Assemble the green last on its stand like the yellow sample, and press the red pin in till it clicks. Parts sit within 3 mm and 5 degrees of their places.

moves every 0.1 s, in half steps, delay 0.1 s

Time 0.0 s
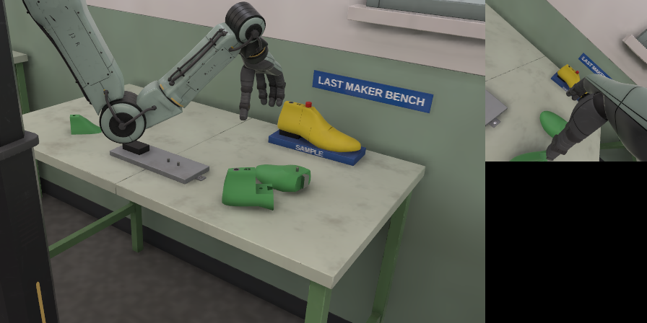C526 R514605550500600500546500589115t519487648i527625649m505626650r484626645e438601511

hold
R504500489501508502500
R507500471504522502500
R510502450505538503500
R515504430508552504500
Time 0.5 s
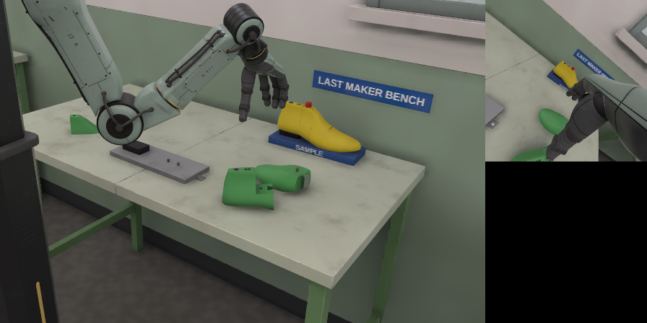C526 R516605543498600504564498577115t519487648i527625649m505626650r484626645e435602508

R517504421510560502500
R518504418510562502500
R516504419510562502500
R516504419508562501500
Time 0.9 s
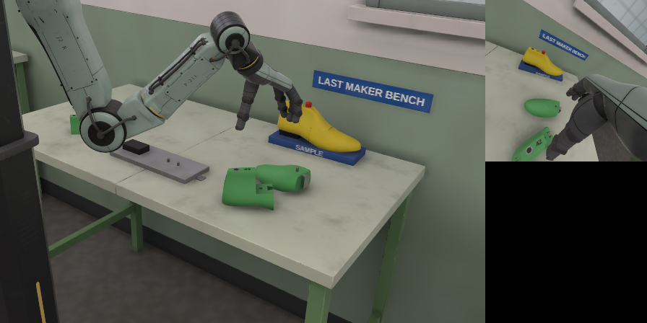C526 R519606527499599512589495544115t519487648i527625649m505626650r484626645e428605504

R517504421507560499500
R517504421506560498500
R516504419507562496500
R515504420506562495500
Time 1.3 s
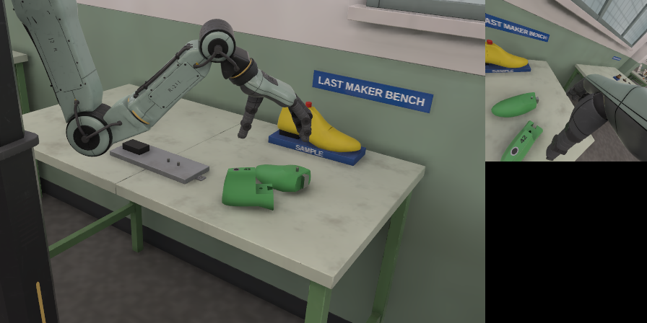C526 R524607509507598518600493499115t519487648i527625649m505626650r484626645e422606502

R516506422503562495500
R516506422502562496500
R516506422502562496500
R519506422502564496500
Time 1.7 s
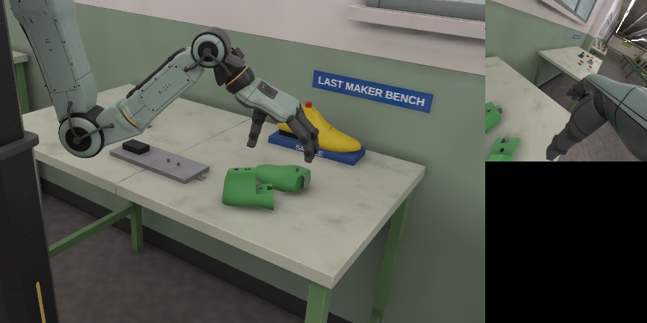C526 R528608492518597515588491453115t519487648i527625649m505626650r484626645e420607502

R519506422499564496500
R518506425499562496500
R518506425499562496500
R517506423498562494500
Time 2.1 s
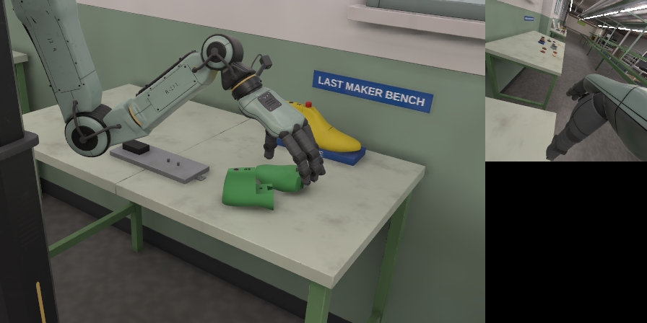C526 R532609474527596506556490418115t519487648i527625649m505626650r484626645e425606502

R517506423498562494500
R520506424496562493500
R520506424495562491500
R520506427495562491500
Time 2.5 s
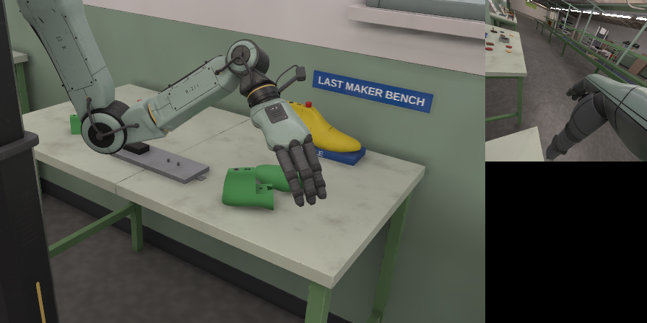C526 R536611457532594491511487401115t519487648i527625649m505626650r484626645e435602500

R520506427494564492500
R521504425494562492500
R521504428494558492500
R519504435492554494500
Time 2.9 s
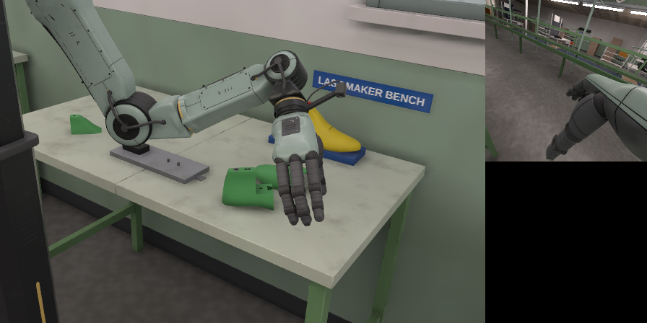C526 R541612440530592473465485408115t519487648i527625649m505626650r484626645e450595497

R517504442491550495500
R515504449492544496500
R515502452495538497500
R513502456495534497500
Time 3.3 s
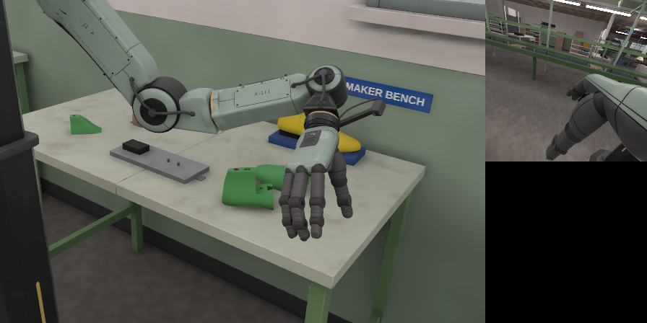C526 R544613427521589459435482426115t519487648i527625649m505626650r484626645e465583492

R510500465496528498500
R506500476497520500500
R504500489499510498500
R500500497
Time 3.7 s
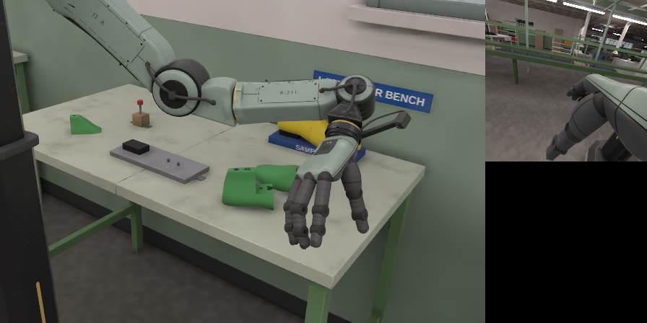C526 R546613421515587454424481438115t519487648i527625649m505626650r484626645e474574488

R500500500500500500500
hold
hold
B500500501
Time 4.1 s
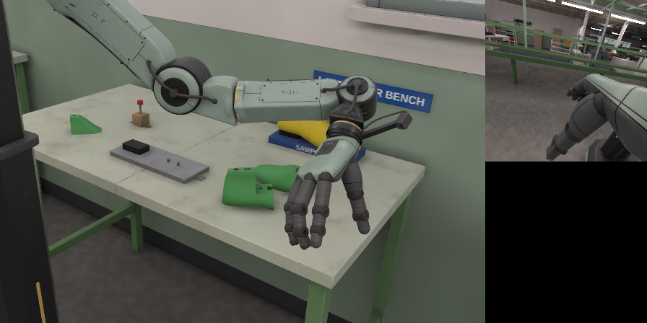C526 R546613421515587454424481438115t519487648i527625649m505626650r484626645e474574488

B500500509
R498498501 B500500521
B500500534
R501500504 B500500544
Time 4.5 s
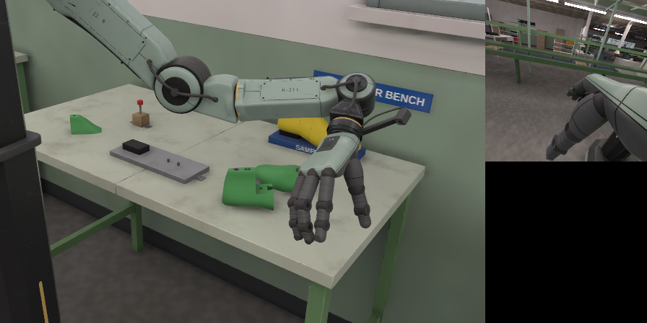C526 R550613433519588455429481433115t519487648i527625649m505626650r484626645e474574493

R501500504 B500500552
B500500556
B500500558
B500500556
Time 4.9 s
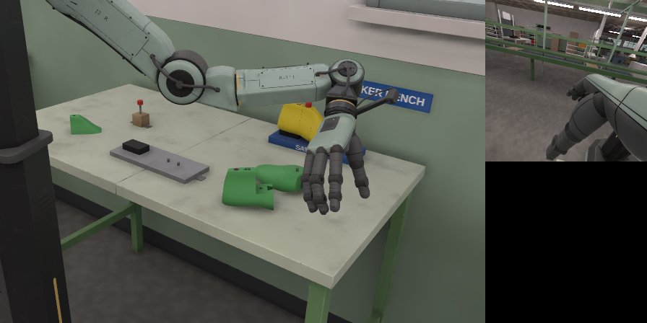C526 R557613462526587459441481421115t519487648i527625649m505626650r484626645e472574507

B500500551
B500500543
B500500533
R499500498 B500500522
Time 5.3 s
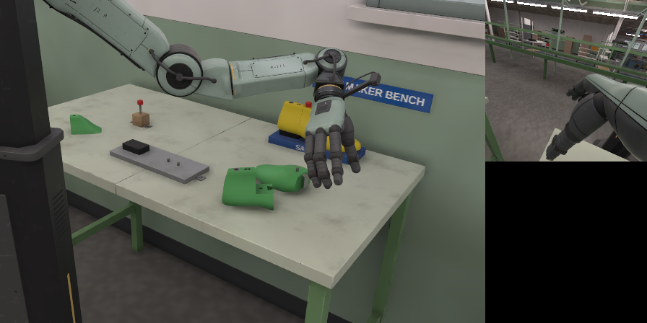C526 R559613481530587462450480415115t519487648i527625649m505626650r484626645e468574518

B501500510
R499500496 B507500508
B518500516
R500500506 B531501529
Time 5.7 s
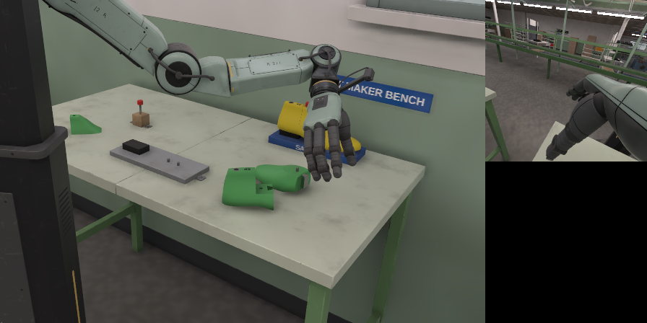C526 R559613489532588464454481413115t519487648i527625649m505626650r484626645e467575524

B542501540
B549502546
R499498506 B552502550
B551502549
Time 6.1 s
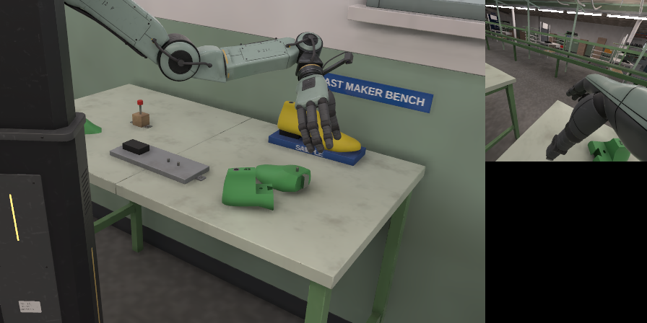C526 R558613536537587468466481408115t519487648i527625649m505626650r484626645e462574555

B547502544
B540502538
B529501527
R500500496 B517500514
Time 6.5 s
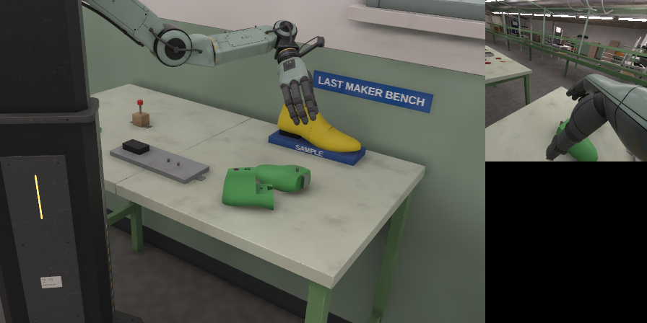C526 R552613573540587472477480405115t519487648i527625649m505626650r484626645e454574581

R502500488
hold
hold
hold
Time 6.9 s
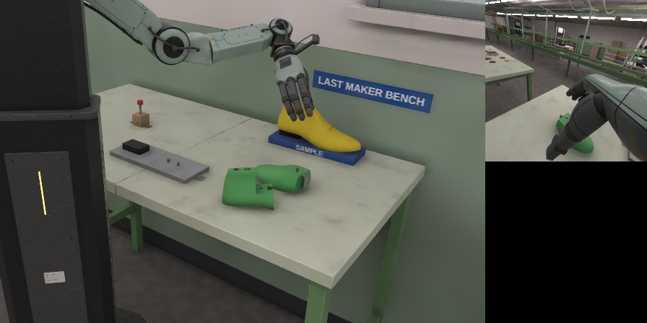C526 R551613573540588473478481404115t519487648i527625649m505626650r484626645e453574583

hold
hold
hold
hold
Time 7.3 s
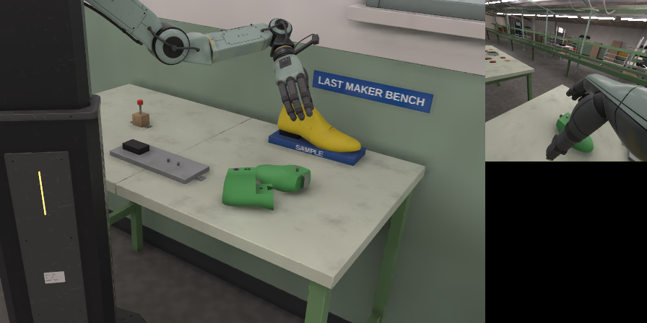C526 R551613574540587473478481404115t519487648i527625649m505626650r484626645e453574583

R485514480506510500500
R467530463512522500500
R450548441518534498500
R442562428522544495500
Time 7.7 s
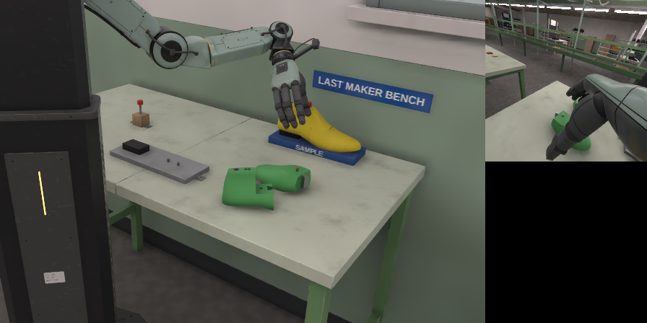C526 R545620567537589475463489408115t519487648i527625649m505626650r484626645e452578578

R446576431522546493500
R459580447522542493500
R475568471516530496500
R490548490508514498500
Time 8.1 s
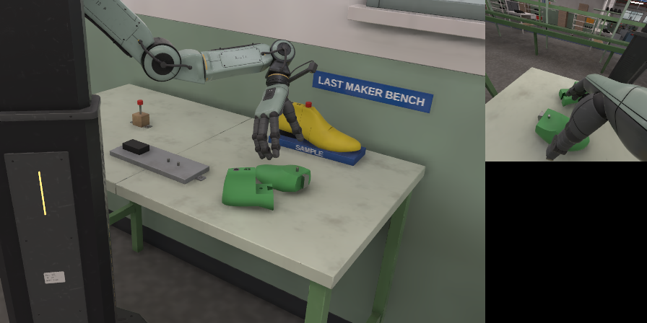C526 R535637555535591478436505423115t519487648i527625649m505626650r484626645e450583570

R498524498
R498506498502502500500
hold
R500500500
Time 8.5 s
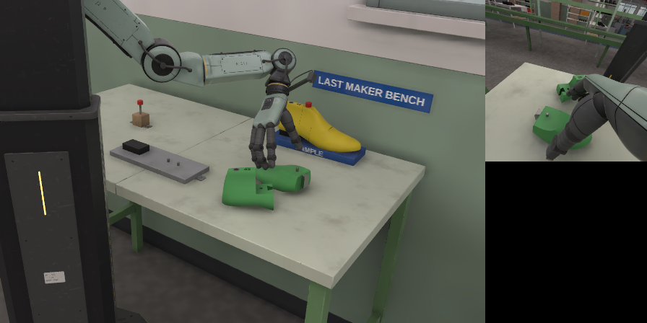C526 R535639555535591478435507424115t519487648i527625649m505626650r484626645e450583569

hold
hold
R500516504498498500500t500502501i500498501m500498500r500498500
R500536504t500505501i500495501m500495500r500495500
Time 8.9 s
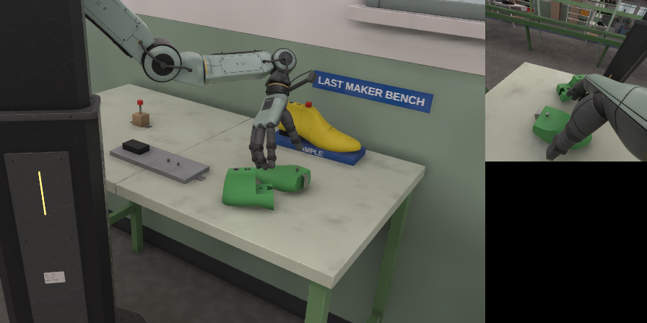C526 R535641555535591478436506424115t519488648i527625649m505625650r484626645e450582569

R498552502t500504501m500495500
R498558500t500505501i500495500m500495500r500495500
R500550500t500506500i500496500m500495500r500495500
R500534500i500496500m500495500r500495500
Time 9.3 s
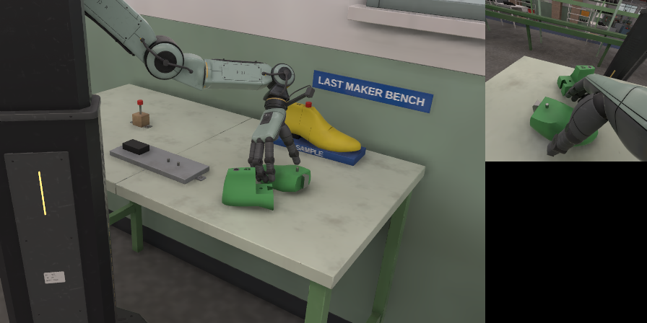C526 R535653555534591478436505423105t520494649i527617650m505619650r484619645e452580570

R500514500t500504500i500496500m500495500r500495500
R498504500t500504500i500496500m500495500r500495500
Rt500505500i500496500m500495500r500495500
Ri500496500m500495500r500495500
